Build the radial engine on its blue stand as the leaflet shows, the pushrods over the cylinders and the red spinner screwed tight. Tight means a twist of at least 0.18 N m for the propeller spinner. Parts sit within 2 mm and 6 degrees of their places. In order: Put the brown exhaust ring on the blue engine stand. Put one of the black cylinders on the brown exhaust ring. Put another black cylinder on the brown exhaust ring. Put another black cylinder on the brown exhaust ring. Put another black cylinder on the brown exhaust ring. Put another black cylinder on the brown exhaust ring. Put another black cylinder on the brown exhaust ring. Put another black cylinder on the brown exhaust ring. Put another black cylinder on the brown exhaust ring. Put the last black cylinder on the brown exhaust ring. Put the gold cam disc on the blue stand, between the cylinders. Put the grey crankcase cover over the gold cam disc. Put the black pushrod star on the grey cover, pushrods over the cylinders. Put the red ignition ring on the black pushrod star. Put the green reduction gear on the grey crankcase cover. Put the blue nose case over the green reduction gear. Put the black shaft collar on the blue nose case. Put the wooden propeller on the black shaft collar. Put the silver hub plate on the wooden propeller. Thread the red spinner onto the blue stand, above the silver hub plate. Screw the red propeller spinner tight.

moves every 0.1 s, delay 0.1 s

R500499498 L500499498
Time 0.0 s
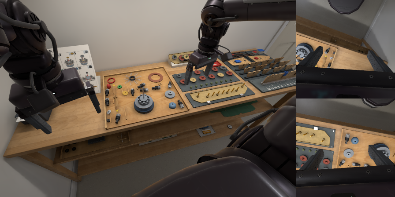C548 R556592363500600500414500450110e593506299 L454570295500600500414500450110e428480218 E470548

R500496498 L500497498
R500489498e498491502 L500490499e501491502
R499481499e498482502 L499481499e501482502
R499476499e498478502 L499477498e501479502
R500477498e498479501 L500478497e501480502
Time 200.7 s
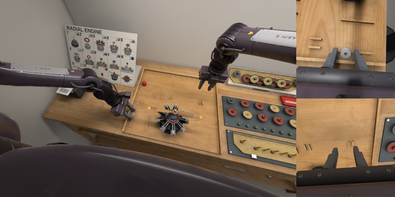C558 R574633348500600500598500478037e597532284 L481656323550586489478500403039e393551300 E513558

L500499499500500501471
hold
L501499499500500500500
hold
hold
hold
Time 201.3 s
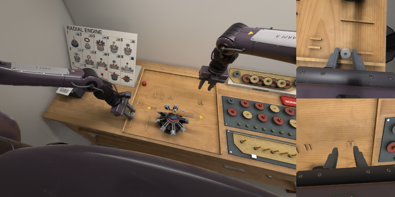C558 R574633348500600500598500478037e597532284 L481656323550586489478500403024e393551300 E513558

hold
hold
L504488498500499501500
L509474497500498503500
L514465496500498505500
L518460495499497506500
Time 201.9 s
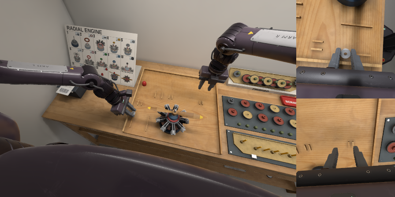C558 R574633348500600500598500478037e598532284 L484648322548587490480500402024e393547300 E513558

L522457494499496507500
L524456494500496508500
L526460493500496509500e530475522
L530466492499495510500
L535475491500493512500
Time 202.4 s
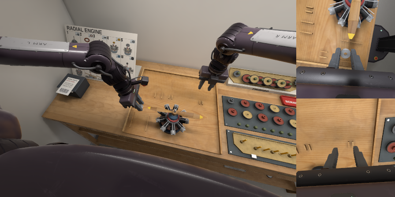C558 R574633348500600500598500478037e598532284 L497626319535593492488496401024e406536310 E513558

L540482490500492513500
L544487489501492514500
L545491489501492515500
L543494488502492514500
L539496488502492512500e574485496
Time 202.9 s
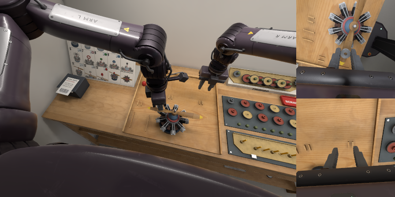C558 R574633348500600500598500478037e597532283 L519618314510599496504496400024e446527320 E513558

L529499491502494509500e558482489
L518502494502496506500
L508502496
hold
L498499500500500500500
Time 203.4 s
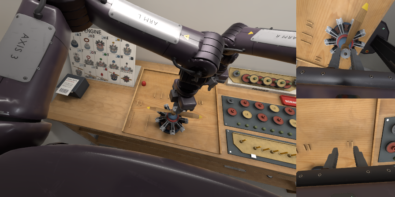C558 R574633348500600500598500478037e596532284 L531618311497600500513500401024e463522317 E513558

hold
hold
hold
hold
L498500500
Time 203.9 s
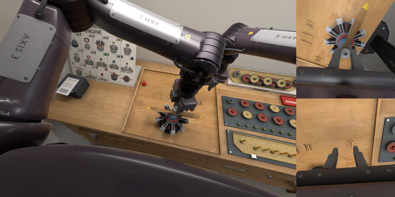C558 R574633348500600500598500478037e597532284 L531618311497600500513500401024e464522317 E513558

L497500500
hold
hold
hold
L498500499
L498501499
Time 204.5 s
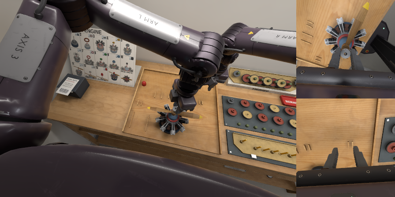C558 R574633348500600500598500478037e597532284 L531618311497600500513500401024e464522317 E513558

L498502499
L498504499
L499505499
L499505499
L499506500
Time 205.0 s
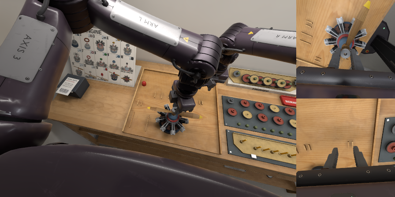C558 R574633348500600500598500478037e597532284 L531620311497600500513500401024e464523317 E513558

L498507499
L498505499
L499504499
hold
hold
